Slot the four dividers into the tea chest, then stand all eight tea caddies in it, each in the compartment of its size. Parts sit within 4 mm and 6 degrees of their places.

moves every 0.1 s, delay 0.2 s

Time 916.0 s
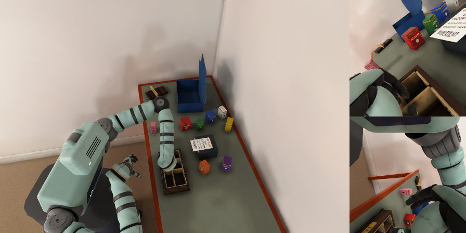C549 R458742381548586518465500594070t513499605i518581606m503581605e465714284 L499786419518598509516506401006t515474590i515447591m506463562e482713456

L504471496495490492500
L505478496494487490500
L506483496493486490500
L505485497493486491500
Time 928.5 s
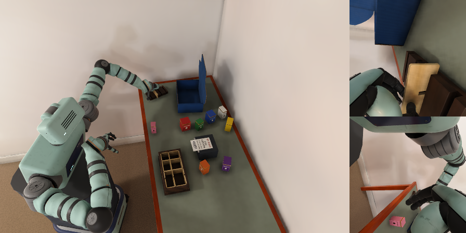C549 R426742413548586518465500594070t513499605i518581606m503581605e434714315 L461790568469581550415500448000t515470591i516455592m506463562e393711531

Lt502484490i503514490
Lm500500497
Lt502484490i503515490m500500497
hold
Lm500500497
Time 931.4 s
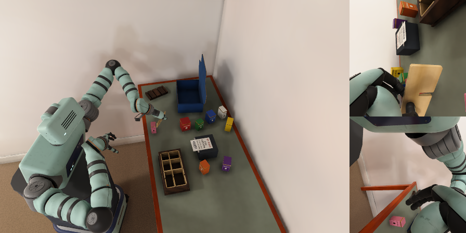C549 R426742413548586518465500594070t513499605i518581606m503581605e434714315 L484766478525581553410500543000t514469590i516455592m506463553e411707525

L510496448499515500500
L511496449499516500500
L511496449500516500500e530497474
L511496449500516499500e529498471
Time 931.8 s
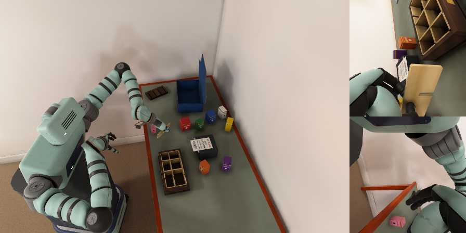C549 R426742413548586518465500594070t513499605i518581606m503581605e434714315 L489765455537581546422500563000t514469590i516455592m506463553e426706516

L511496449499516499500e526498471
L511497449499516500500
L511497449500515500500
L511497450499515500500
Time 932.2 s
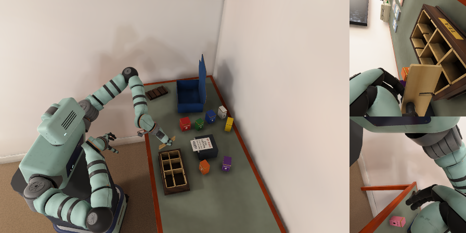C549 R426742413548586518465500594070t513499605i518581606m503581605e434714316 L495764432547581536439500580000t514469590i516455592m506463553e438704504

L512498450499516499500
L512500450499516499500
L511503451499516500500
L511507454499515499500e514508466
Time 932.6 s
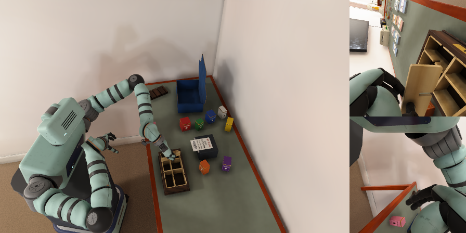C549 R426742413548586518465500594070t513499605i518581606m503581605e434714316 L501764409554581524460499592000t514469590i516455592m506463553e448706490

L507518470500512499500e511514476
L503525488500509499500
L501520498t503484489m500499499
L500509501499501500500
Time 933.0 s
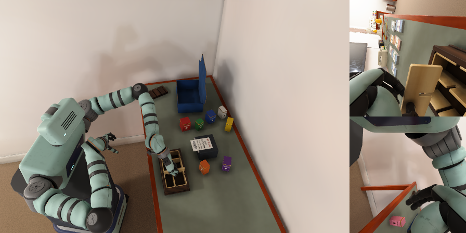C549 R426742413548586518465500594070t513499605i518581606m503581605e434714316 L505771392557581513479499598000t514469590i516455592m506463553e454709476

L499503501
hold
hold
L499498500
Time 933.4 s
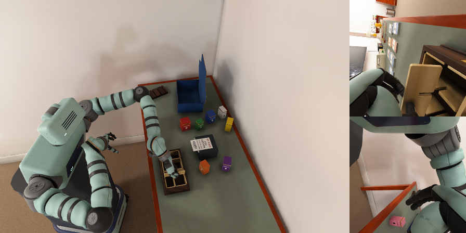C549 R426742413548586518465500594070t513499605i518581606m503581605e434714316 L506776392558581511481500598000t514469590i516455592m506462552e455714476

hold
hold
hold
L498498501
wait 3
L499499500499500499500
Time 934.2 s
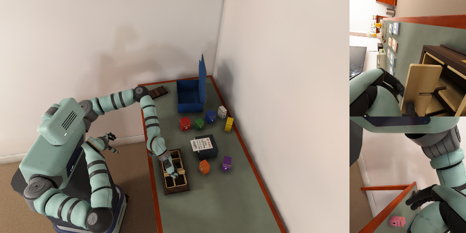C549 R426742413548586518465500594070t513499605i518581606m503581605e434714316 L505775393558581511481500598000t514469590i516455592m506462552e455714477

L499499500496500498500
L499499501494499498500
L499500502494499497500
L499500502493499497500
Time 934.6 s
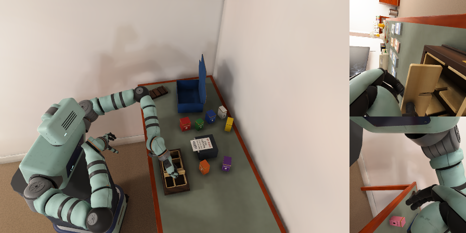C549 R426742413548586518465500594070t513499605i518581606m503581605e434714316 L505776392559580508481504598000t514469590i516455592m506462552e455716478

L499500501493499497500
L499500501495499497500
L499501500
L498501500500500498500
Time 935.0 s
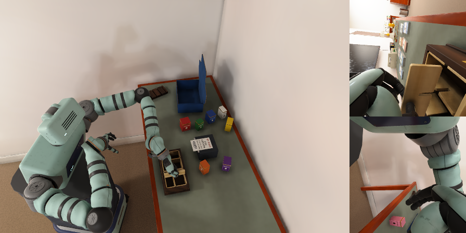C549 R426742413548586518465500594070t513499605i518581606m503581605e434714316 L506776393562578501480515597000t514469590i516455592m506462552e454722482

L497502500501500496500
L496502499
L496501499500500498500
L497501500
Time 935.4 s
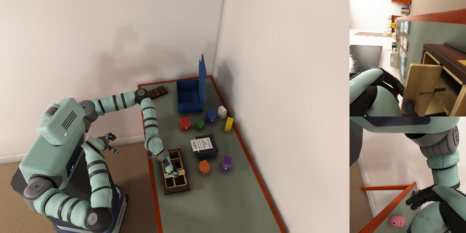C549 R426742413548586518465500594070t513499605i518581606m503581605e434714316 L505777393566576501480516597000t514469590i516455592m506462552e454725483

L498501500500500500500
L499502499500500502500
L499502499500500504500
L499503500499500504500
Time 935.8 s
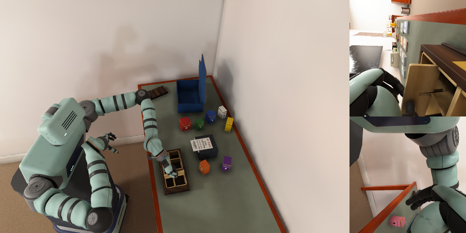C549 R426742413548586518465500594070t513499605i518581606m503581605e434714316 L505779393566575501480516597000t514469590i516455592m506462552e454727484

L500503501499500504500
L501503500499500505500
L501501500
L500499500500500501500
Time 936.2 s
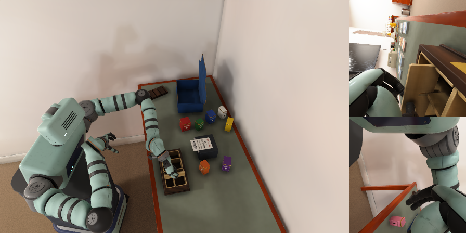C549 R426742413548586518465500594070t513499605i518581606m503581605e434714316 L505781393561579500479516596000t514469590i516455592m506462552e455726483

hold
hold
L498503500
L498507500t504484489
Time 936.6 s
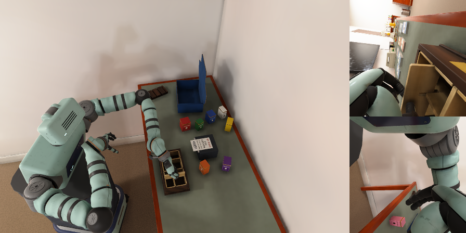C549 R426742413548586518465500594070t513499605i518581606m503581605e434714316 L506781393559581500479516596000t514469590i516455592m506462552e455726483

L499509500
L499510500
L499509500
L498507501
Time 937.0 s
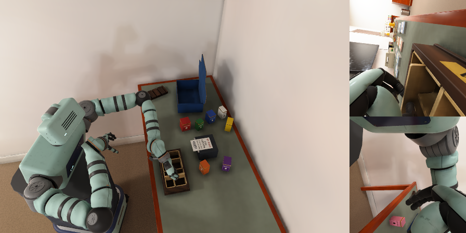C549 R426742413548586518465500594070t513499605i518581606m503581605e434714316 L506785393559581500479516596000t515469590i516455592m506462552e455728482

L498504501
L499503501t503487492i502512492
L499502501t501496498i501504498
Lt500501500i500499500e501499497
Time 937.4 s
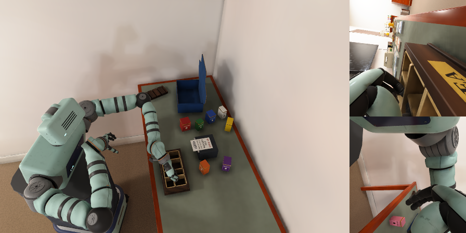C549 R426742413548586518465500594070t513499605i518581606m503581605e434714316 L505788393559581500479516596000t514469590i516455592m506462552e455731482

Lt500502500
Lt500503500i500498500
Lt500504500i499498499
Lt500507501i499494499m500500502
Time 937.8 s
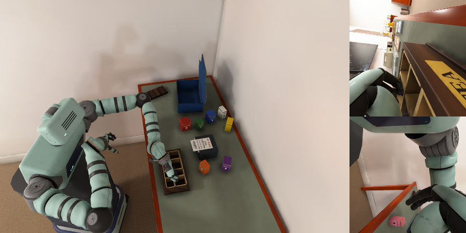C549 R426742413548586518465500594070t513499605i518581606m503581605e434714316 L505789393559581500479515596000t514469590i516454592m506462552e455731482

Lt501508502i499494500m500501505
Lt500509501
Lt501509501i500499500m500500505
Lm499500505
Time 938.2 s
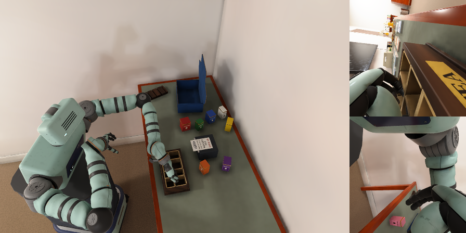C549 R426742413548586518465500594070t513499605i518581606m503581605e434714315 L506789392559581500479515597003t514471590i515448592m506463556e455731482

Lt501508502
Lt501508502m500500503
Lt501509502
Lm500500501
hold
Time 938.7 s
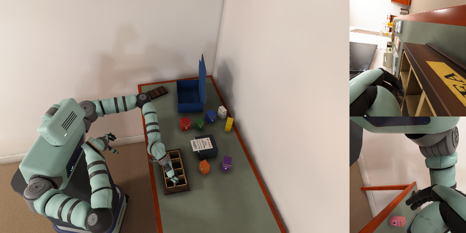C549 R426742413548586518465500594070t513499605i518581606m503581605e434714316 L506789392559581501479515597005t515473589i515447591m505463561e455731481

hold
hold
Lt500506500
hold
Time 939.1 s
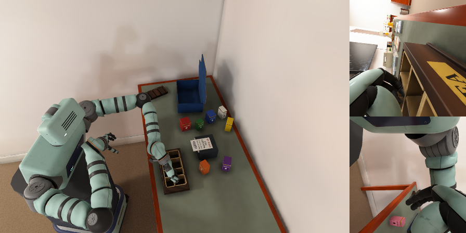C549 R426742413548586518465500594070t513499605i518581606m503581605e434714316 L506789393559581501479515597008t515476590i515447591m505463562e455731482

Lt500504499
Lt500504500
Lt500505500
L499498501
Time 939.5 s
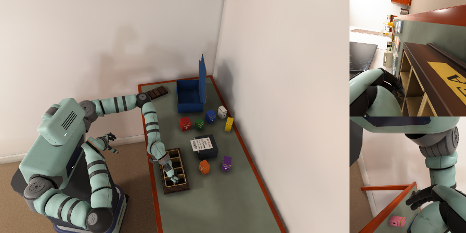C549 R426742413548586518465500594070t513499605i518581606m503581605e434714316 L505789393559581500479515597010t515478589i515447591m505463562e455731482

L499493501t500505501
L499485501t500508501i499496500
L498474501501498500500t498516501i498489500
L499465501502495500500t497522501i498484500
L509465504503493500500t498516507i498482506
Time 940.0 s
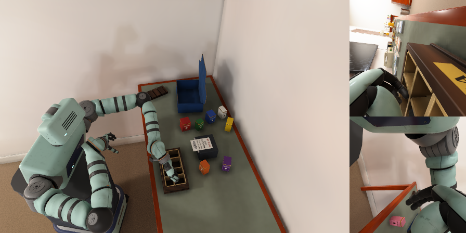C549 R426742413548586518465500594070t513499605i518581606m503581605e434714316 L506786393559581500479515596014t515481590i515447591m505463562e455729482

L523472509505491500500t499508510i499484510
L534483513506490500500t500501508
L540494515505489500500t500498503
L541500517505489500500e504498481
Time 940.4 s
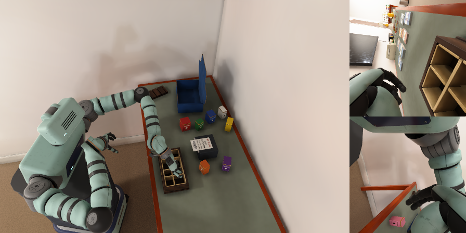C549 R426742413548586518465500594070t513499605i518581606m503581605e434714316 L511773396558580510469511594045t513502597i512425598m505463562e455718480

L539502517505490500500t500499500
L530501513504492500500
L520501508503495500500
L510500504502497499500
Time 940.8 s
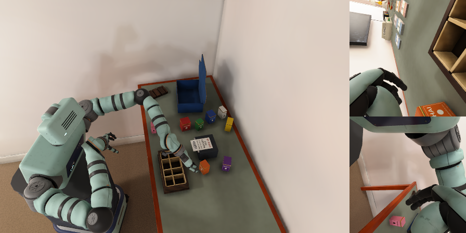C549 R426742413548586518465500594070t513499605i518581606m503581605e434714316 L529773403555580526454503589045t513500600i512421602m505463562e456716473

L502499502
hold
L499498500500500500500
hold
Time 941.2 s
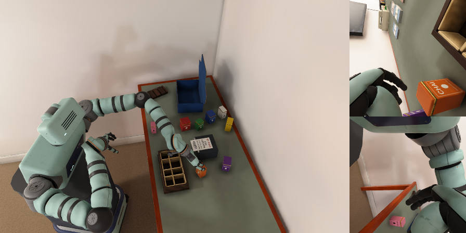C549 R426742413548586518465500594070t513499605i518581606m503581605e434714316 L535773406553579531449500586045t513500601i512421602m505463562e457717469

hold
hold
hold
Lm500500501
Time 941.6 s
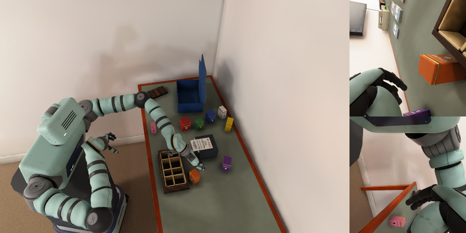C549 R426742413548586518465500594070t513499605i518581606m503581605e434714316 L535773406553579531449500586045t513500601i512421602m505463562e457718469

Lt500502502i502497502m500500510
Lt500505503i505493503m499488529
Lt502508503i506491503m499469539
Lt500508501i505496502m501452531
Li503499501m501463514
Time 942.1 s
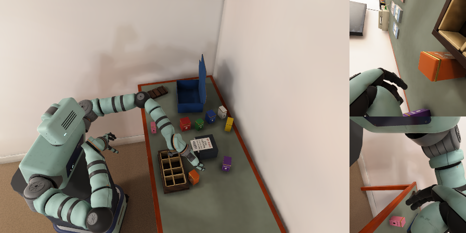C549 R426742413548586518465500594070t513499605i518581606m503581605e434714316 L535773406553579531449500586050t513502602i515417604m505463575e457718469

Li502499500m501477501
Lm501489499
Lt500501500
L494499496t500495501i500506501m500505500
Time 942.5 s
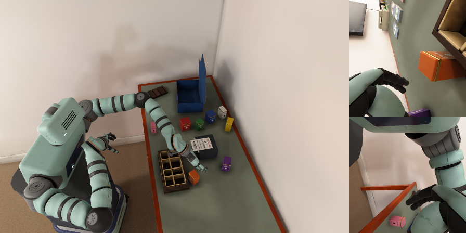C549 R426742413548586518465500594070t513499605i518581606m503581605e434714316 L535773406553579531449500586081t513510603i520412605m505417606e457718469

L486499488500499500500t500489501i500511501m500508500
L478498479500498500500t500495502i500504501m500502500
L471498472500497500500t500487503i499503501m500504500
L469499471500497500500t499500500i500502500m500504500
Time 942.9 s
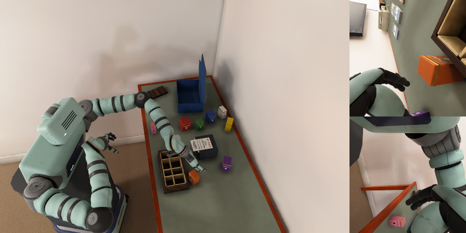C549 R426742413548586518465500594070t513499605i518581606m503581605e434714316 L532773404553579531449500586077t513506604i520418606m505417605e457717468

L475499477500497500500t500501499i500502499e501496481
L484499486i500501499e500496487
L492498494t500500499m500501500e501501492
Lt500495501i500503501m500504500
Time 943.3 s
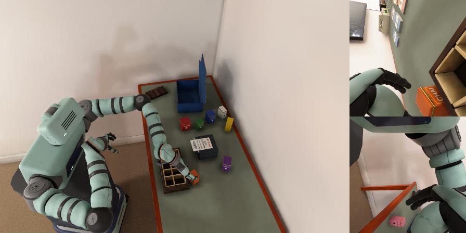C549 R426742413548586518465500594070t513499605i518581606m503581605e434714316 L521774392552579534445501583067t512500606i520421606m505421605e457716462

Lt501484501i500509501m500509500
Lt500501500i500499500m500501500
L501500500500499500500t500495500i500502500m500502500
L505504499500498500500t500507499i500496499m500495500
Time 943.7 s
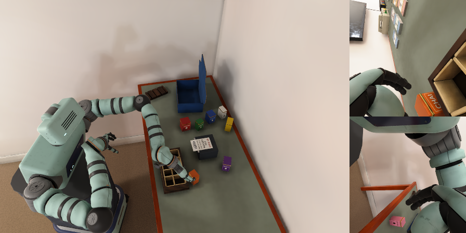C549 R426742413548586518465500594070t513499605i518581606m503581605e434714316 L519773390551579534444500583058t513496606i520425606m505425605e457715461

L508508501501498500500
L508511504t500505499
L508512506
L508511507i500499500
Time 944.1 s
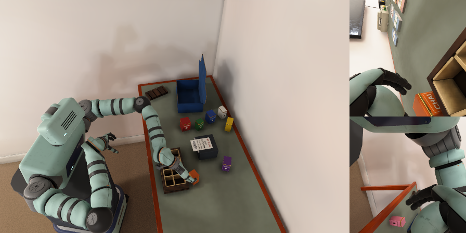C549 R426742413548586518465500594070t513499605i518581606m503581605e434714316 L521776390550579536443500582061t513497605i520423606m505423605e458717459

L506509505t500497500i500505500m500506500
L504507504t500491500i500511500m500511500
L501503502t500489500i500512500m500512500
Lt500490500i500506500m500505500
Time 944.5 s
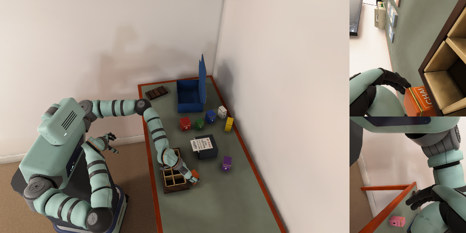C549 R426742413548586518465500594070t513499605i518581606m503581605e434714316 L525781393550579536442499582063t513499605i520423605m505423605e458721459

Lt500496500i500505500m500505500
Lt500497500i500503500m500503499
Lt501484498i499509499m500509498
Lt502472494i499513498m499513496
Lt502469492i499515497m499514496
L499494500t502468491i499518496m499517495
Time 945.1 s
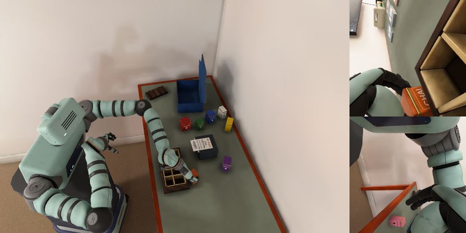C549 R426742413548586518465500594070t513499605i518581606m503581605e434714316 L526783393550579536443499582043t513490605i520434606m506434605e458722459

L499487500t502470492i499517496
L498476501500502500500t502473493i498516497m500516496
L497463501500505500500t501475495i498514498m500513497
L488460498499509500500t501478496i499512498m500511497
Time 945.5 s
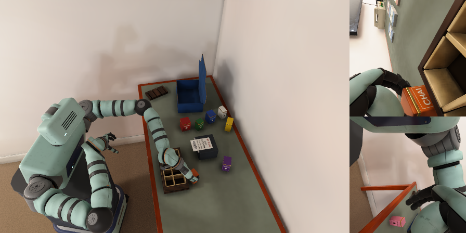C549 R426742413548586518465500594070t513499605i518581606m503581605e434714316 L526780393550579536443499582041t513489605i520435605m505435605e458721459

L473464495500512500500t501481497i499510499m500510498e494476516
L461472492500513500500t501484498i499509499m500509498e494478514
L454480490500513500500t501485498i499508499m500508498
L451487489500513500500
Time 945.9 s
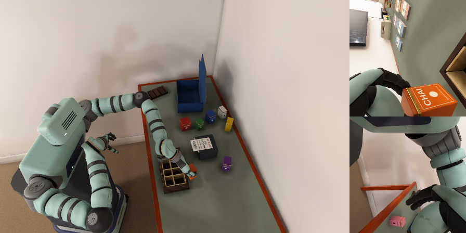C549 R426742413548586518465500594070t513499605i518581606m503581605e434714316 L520765392555579529454500589042t513490605i520435606m505435605e456711466

L450492489500513501500t501482497i499509498
L459501491500511501500t501480497i499510498m499510498
L475515495500509501500t501479496m499510497
L489519498500506501500t501478496i499511498m500511497
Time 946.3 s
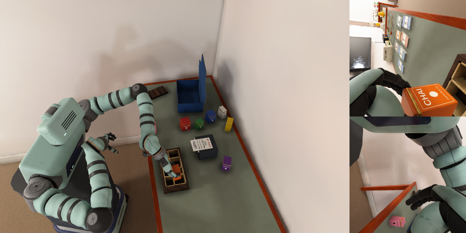C549 R426742413548586518465500594070t513499605i518581606m503581605e434714315 L500759387560578517472500596042t513490605i520435606m506435606e454705472

L496513500m500511497
L498506500
hold
hold
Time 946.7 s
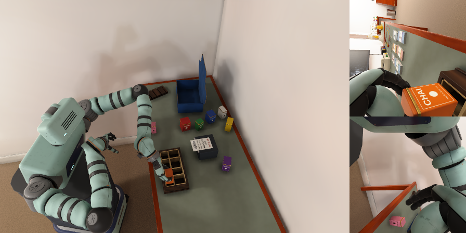C549 R427742413548586518465500594070t513499605i518581606m503581605e434714315 L494766386560579512481500598042t513490605i520435605m506435605e455709473

hold
hold
L500500500500500499500
L500502501499500497500
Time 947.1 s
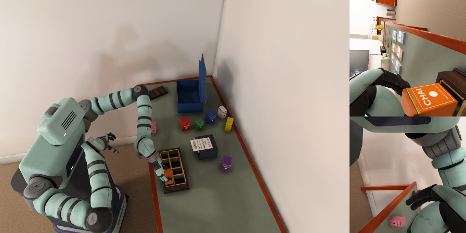C549 R426742413548586518465500594070t513499605i518581606m503581605e434714316 L493766386560579512481500598042t513490605i520435605m506435605e455710473

L500505501
L499507500
L499506500
L499505500
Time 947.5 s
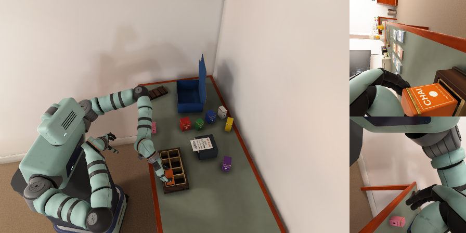C549 R426742413548586518465500594070t513499605i518581606m503581605e434714315 L494769386562578511481501598042t513490605i520435605m506435605e455712474

hold
hold
hold
L498503500500501500500
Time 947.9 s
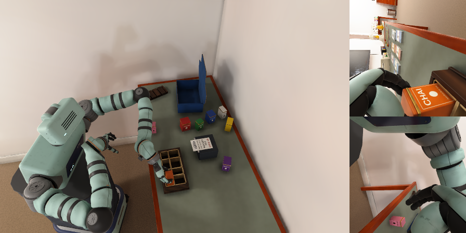C549 R426742413548586518465500594070t513499605i518581606m503581605e434714316 L494771386562578511481501598042t513490605i520435605m506435605e456714474

L497509500500502500500
L497511500500502501500e501505499
L497510500
L497509500500501500500
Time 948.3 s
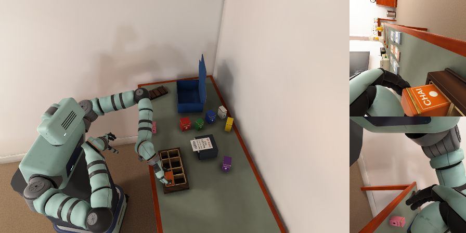C549 R426742413548586518465500594070t513499605i518581606m503581605e434714316 L493774386562578510483501599042t513490605i520435605m506435605e456715474

L497508500500502500500
L498505500
L498504500t500484498i500508499m500508498
Lt500494500i500503500m500503500
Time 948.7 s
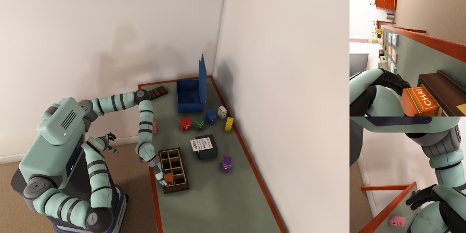C549 R426742413548586518465500594070t513499605i518581606m503581605e434714315 L493778386562578508485501599042t513490605i519435605m505435605e456718474

Lt500501500i500499500m500499500
L498499500t500501500i500499500m500499500
L498499500t500501500i500498500m500498500
Lt500502500i500498500m500498500
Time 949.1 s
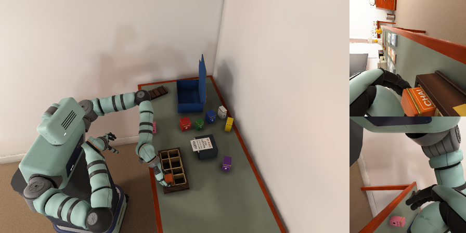C549 R426742413548586518465500594070t513499605i518581606m503581605e434714315 L493779385562578508485501599045t513492605i520434606m505434606e456719474

Lt500505500i500494500m500493500
Lt500504500i500494500
Lt500501500
hold
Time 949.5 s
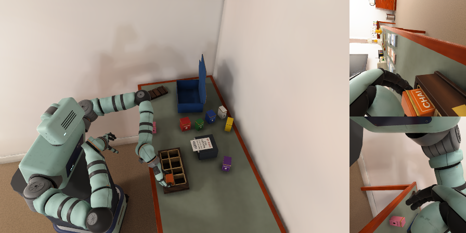C549 R426742413548586518465500594070t513499605i518581606m503581605e434714315 L493780385562578508485501599053t513495605i520430606m505429606e456719474

Rt500499500i500501500
Rt500496499i501504499m501502500
Rt500493499i502507499m501506500
Rt500492499i502505500m502508500
Ri501504500
Ri501502500
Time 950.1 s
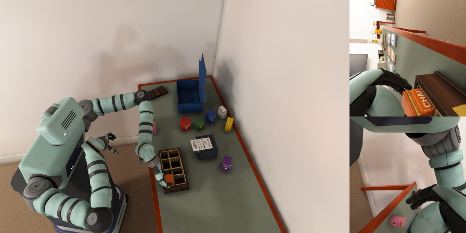C549 R426742413548586518465500594077t513495604i519585605m504583605e434714315 L493779385562578508485501599056t513495605i520427606m505427606e456719474

hold
hold
Rt500507501i500498501m500497500 L499490500
Rt500508501i500495500m500495500 L499480500t500503500i500496500m500496500
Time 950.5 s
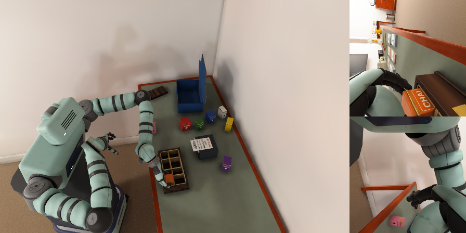C549 R426742413548586518465500594081t513490603i520588605m506589605e434714315 L493779385562578508485501599056t513495605i520427606m505427606e456719474

Rm500495500 L499470500500497501500t500504500i500495500m500495500
Ri500496500m500495500 L499463502500492501500
Rt500503500i500499500m500499500 L503461511500487501500
Rt500501500i500498500m500497500 L507462522500483501500
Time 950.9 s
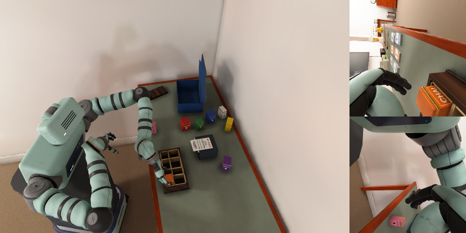C549 R426742413548586518465500594073t513497604i520582605m506584605e434714315 L493770386561579511482501598063t513498605i520423606m505423606e455713474

Ri500499500 L510468531500482501500e490476510
R500499501t500499500 L512473537500481501500
R505502503 L513476539500481501500
R512507506 L514478540500481500500
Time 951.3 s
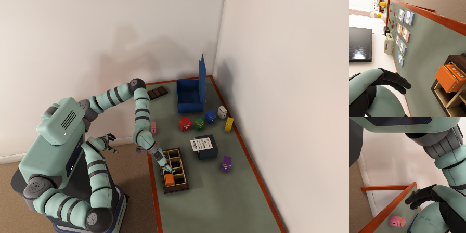C549 R426742413548586518465500594070t513498604i520581605m505581605e434714315 L497755397555580525457501591065t513499605i520422606m505422606e451702477

R523513510 L514479541500481500500
R532518515 L514480541500481501500
R537522517 L515480541500481501500
R539523517 L515480541500481501500
